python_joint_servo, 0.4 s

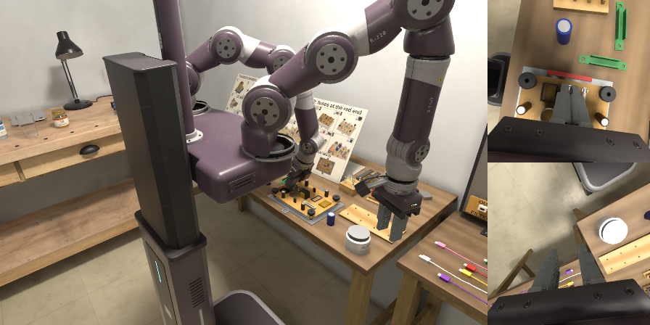R joints 52 50 -5 136 -38 -1 5, 239 -417 156, 0 1 -100, 32 95 1, 33. L joints -42 58 40 69 -33 36 -18, 349 25 36, 0 43 -91, 100 -1 0, 5. Torso joints 820. Base. Camera -385 -696 678, 52 71 -47, 79 -61 -5
right.servo_j([0.913, 0.879, -0.090, 2.372, -0.670, -0.018, 0.082])
right.gripper.move(0.033)
left.servo_j([-0.729, 1.005, 0.698, 1.197, -0.580, 0.621, -0.314])
left.gripper.move(0.005)
torso.move(0.820)
base.move(0.000, 0.000, 0.000)

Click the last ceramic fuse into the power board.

right.servo_j([0.914, 0.880, -0.090, 2.372, -0.671, -0.018, 0.082])
left.servo_j([-0.728, 0.967, 0.702, 1.225, -0.577, 0.624, -0.318])
left.gripper.move(0.000)
